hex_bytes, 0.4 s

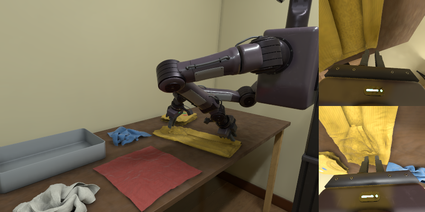R 77 401 1137, -19 93 32, -59 15 -79, 18. L 387 410 994, 56 72 40, 44 -67 59, 18. Base. Camera 1271, 0 25 97, 100 -2 0

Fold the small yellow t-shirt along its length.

82379D6A8681800886D507E0880726800800800D6C800800800
